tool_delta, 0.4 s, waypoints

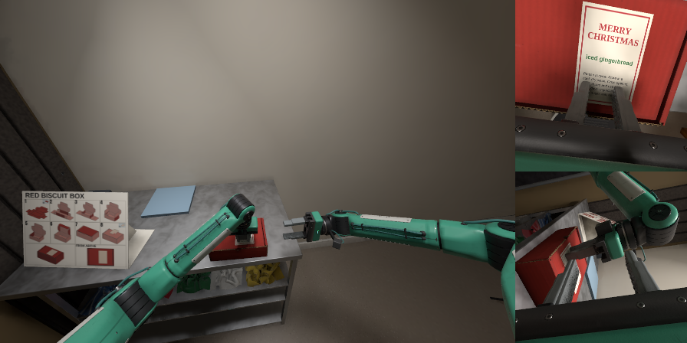R 106 509 422, -99 6 -10, -5 -100 -1, 60. L -58 598 452, -2 98 18, 100 0 8, 29. Base. Camera 1542, 0 52 85, 100 0 0

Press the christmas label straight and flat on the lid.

R498499500500500500500 L505497475500500500505 B500500500
